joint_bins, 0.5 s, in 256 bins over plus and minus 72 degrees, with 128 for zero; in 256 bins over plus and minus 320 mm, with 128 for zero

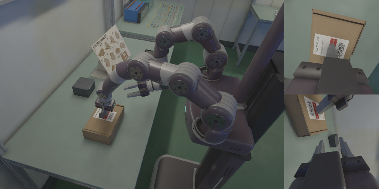R joints -7 40 58 97 -10 -86 -88, 478 -102 949, 90 28 -33, 34 1 94, 50. L joints -13 61 20 63 22 28 -95, 563 31 879, 12 -21 -97, -99 -3 -11, 0. Torso joints 806. Base. Camera 236 675 1679, 14 -72 -68, -97 -25 6

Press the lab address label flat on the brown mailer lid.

128 128 128 128 128 128 128 136 128 122 131 134 130 125 126 0 128 128 128 128
